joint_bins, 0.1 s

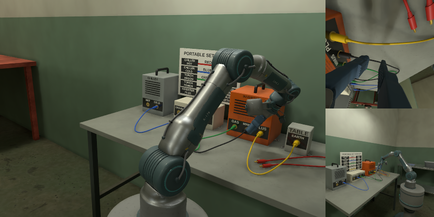R joints 27 35 80 29 81 -115, 594 -154 964, 3 52 -85, -98 16 7, 28. Torso joints 62. Base. Camera -611 -336 1405, 84 45 -29, 48 -88 2

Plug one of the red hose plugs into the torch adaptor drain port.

129 134 118 122 139 116 80 128 128 128 128
